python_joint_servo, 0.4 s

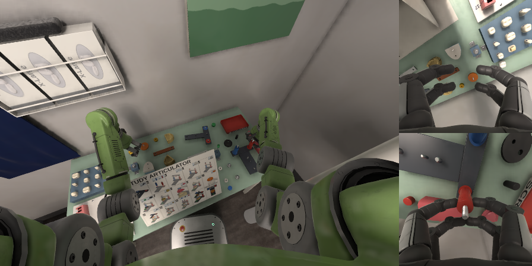R joints 25 15 43 22 29 -96 -24, 538 -411 866, 0 0 -100, 89 46 0, 19, tips 18 -18 131, 18 17 131, -18 7 126, -18 -7 126. L joints 14 -11 58 68 115 153 -4, 477 297 1017, 0 0 -100, 26 97 0, 35, tips 18 25 131, 18 -26 130, -18 -26 130, -18 26 131. Torso joints 840. Base. Head -7 56. Camera 106 -9 1675, 56 -7 -83, -12 -99 0
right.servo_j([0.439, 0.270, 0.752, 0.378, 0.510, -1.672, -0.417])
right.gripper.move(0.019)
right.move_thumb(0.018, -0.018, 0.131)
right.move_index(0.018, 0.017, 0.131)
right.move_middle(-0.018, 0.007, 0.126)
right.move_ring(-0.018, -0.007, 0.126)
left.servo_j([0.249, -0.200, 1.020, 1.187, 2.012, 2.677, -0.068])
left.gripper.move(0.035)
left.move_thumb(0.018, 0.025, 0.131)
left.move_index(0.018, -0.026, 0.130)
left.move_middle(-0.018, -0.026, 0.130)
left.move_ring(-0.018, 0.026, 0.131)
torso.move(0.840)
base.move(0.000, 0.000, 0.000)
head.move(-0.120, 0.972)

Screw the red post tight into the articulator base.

right.servo_j([0.452, 0.180, 0.898, 0.301, 0.495, -1.644, 0.438])
right.gripper.move(0.005)
right.move_thumb(0.019, -0.015, 0.130)
right.move_index(0.018, 0.012, 0.129)
right.move_middle(-0.018, 0.011, 0.128)
right.move_ring(-0.018, -0.011, 0.128)
left.move_middle(-0.018, -0.025, 0.130)
